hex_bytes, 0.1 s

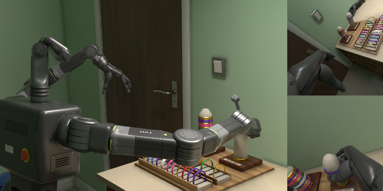R 394 521 1599, -22 54 81, 96 -2 27, 42, tips 15 7 124, 15 84 125, 7 45 63, -10 43 55, -22 42 51. L -145 396 1867, 0 100 0, -99 0 -10, 96, tips 15 12 123, 21 -106 124, 4 -106 125, -13 -107 122, -28 -104 102. Base. Camera 691, -1 22 98, 100 3 0

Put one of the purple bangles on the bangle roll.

74D7FC86E800800800B66800800800800800800800800800800800800800800800800800800800800800000800800800800800800800800800800800800800800800800800800
